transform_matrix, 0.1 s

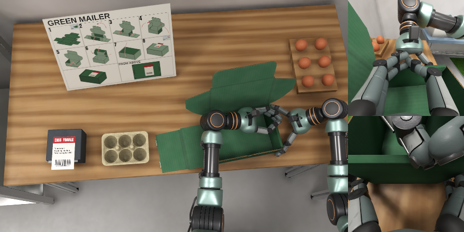R 596 -119 28, -7 75 -65, 99 13 4, 126, tips 0 -87 138, 12 94 134, -12 86 140. L 614 -121 111, 1 -96 -26, -100 -1 -2, 0, tips 0 6 145, 12 -3 146, -12 -1 144. Base. Camera 296 260 1322, 29 -3 -96, -9 -100 0
right matrix: -0.118 0.990 -0.075 0.596 0.645 0.134 0.753 -0.119 0.755 0.041 -0.654 0.028; gripper: 0.126; thumb: 0.000 -0.087 0.138; index: 0.012 0.094 0.134; middle: -0.012 0.086 0.140
left matrix: -0.018 -1.000 0.012 0.614 -0.264 -0.007 -0.965 -0.121 0.964 -0.021 -0.264 0.111; gripper: 0.000; thumb: 0.000 0.006 0.145; index: 0.012 -0.003 0.146; middle: -0.012 -0.001 0.144
base: 0.000 0.000 0.000

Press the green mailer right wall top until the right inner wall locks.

right matrix: -0.124 0.989 -0.077 0.599 0.643 0.139 0.753 -0.126 0.756 0.044 -0.654 0.034; thumb: 0.000 -0.089 0.135; index: 0.012 0.096 0.132; middle: -0.012 0.089 0.137
left matrix: 0.002 -1.000 0.004 0.613 -0.278 -0.004 -0.961 -0.120 0.961 0.001 -0.278 0.094; thumb: 0.000 0.004 0.144; index: 0.012 -0.001 0.145; middle: -0.012 -0.002 0.145
